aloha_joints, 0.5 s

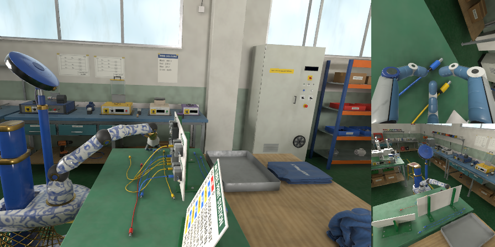R joints 0 46 43 57 -1 66 3, 609 341 30, 5 57 -82, 90 34 29, 26, tips 0 -21 132, 19 11 133, -19 11 133. Torso joints 298. Base. Camera 631 -1290 647, 12 96 -24, 99 -12 4
[-0.005, 0.803, 0.755, 0.987, -0.021, 1.146, 0.052, 0.19, 0.000, -0.021, 0.132, 0.019, 0.011, 0.133, -0.019, 0.011, 0.133, 0.298, 0.000, 0.000, 0.000]

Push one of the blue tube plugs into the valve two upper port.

[-0.031, 0.829, 0.740, 1.010, -0.030, 1.087, 0.064, 0.15, 0.000, -0.020, 0.132, 0.017, 0.010, 0.132, -0.016, 0.010, 0.132, 0.298, 0.000, 0.000, 0.000]
